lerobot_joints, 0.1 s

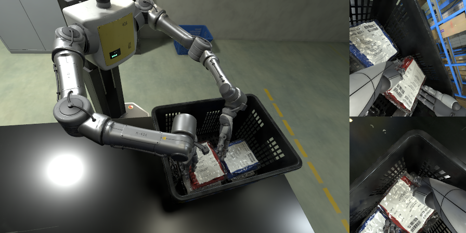R joints 76 53 -67 64 -92 71 -35, 800 -215 253, 50 63 -59, -16 -60 -78, 37, tips 30 104 101, 30 152 107, 5 163 113, -20 154 108. L joints 78 19 -56 51 111 -54 76, 784 -137 262, -36 -92 -17, -66 12 74, 38, tips 30 -104 101, 29 -154 106, 4 -163 113, -18 -154 108. Torso joints 716. Camera 809 -567 923, -27 54 -80, 81 58 12
{"right_j1.pos": 76.2, "right_j2.pos": 52.9, "right_j3.pos": -66.7, "right_j4.pos": 64.3, "right_j5.pos": -92.1, "right_j6.pos": 71.0, "right_j7.pos": -35.4, "right_grip.pos": 36, "right_thumb_x.pos": 30.4, "right_thumb_y.pos": 104.3, "right_thumb_z.pos": 100.7, "right_index_x.pos": 29.6, "right_index_y.pos": 152.3, "right_index_z.pos": 107.3, "right_middle_x.pos": 4.6, "right_middle_y.pos": 163.3, "right_middle_z.pos": 112.7, "right_ring_x.pos": -20.0, "right_ring_y.pos": 154.5, "right_ring_z.pos": 107.7, "left_j1.pos": 77.8, "left_j2.pos": 18.9, "left_j3.pos": -56.5, "left_j4.pos": 50.5, "left_j5.pos": 110.7, "left_j6.pos": -54.2, "left_j7.pos": 76.0, "left_grip.pos": 37, "left_thumb_x.pos": 30.4, "left_thumb_y.pos": -104.3, "left_thumb_z.pos": 100.7, "left_index_x.pos": 28.9, "left_index_y.pos": -153.8, "left_index_z.pos": 105.9, "left_middle_x.pos": 4.2, "left_middle_y.pos": -163.2, "left_middle_z.pos": 113.2, "left_ring_x.pos": -18.4, "left_ring_y.pos": -153.7, "left_ring_z.pos": 108.2, "t1.pos": 715.9}

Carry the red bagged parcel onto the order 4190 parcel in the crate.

{"right_j1.pos": 75.8, "right_j2.pos": 54.4, "right_j3.pos": -66.2, "right_j4.pos": 65.5, "right_j5.pos": -91.4, "right_j6.pos": 71.1, "right_j7.pos": -35.9, "right_grip.pos": 35, "right_thumb_x.pos": 30.0, "right_thumb_y.pos": 104.3, "right_thumb_z.pos": 100.7, "right_index_x.pos": 29.7, "right_index_y.pos": 150.3, "right_index_z.pos": 109.4, "right_middle_x.pos": 4.6, "right_middle_y.pos": 164.4, "right_middle_z.pos": 111.1, "right_ring_x.pos": -19.5, "right_ring_y.pos": 156.0, "right_ring_z.pos": 106.1, "left_j1.pos": 78.1, "left_j2.pos": 18.8, "left_j3.pos": -54.9, "left_j4.pos": 48.3, "left_j5.pos": 111.7, "left_j6.pos": -56.2, "left_j7.pos": 73.8, "left_grip.pos": 36, "left_thumb_x.pos": 30.0, "left_thumb_y.pos": -104.4, "left_thumb_z.pos": 100.6, "left_index_x.pos": 29.0, "left_index_y.pos": -154.9, "left_index_z.pos": 104.8, "left_middle_x.pos": 4.4, "left_middle_y.pos": -161.1, "left_middle_z.pos": 115.1, "left_ring_x.pos": -18.4, "left_ring_y.pos": -154.5, "left_ring_z.pos": 107.5, "t1.pos": 715.9}
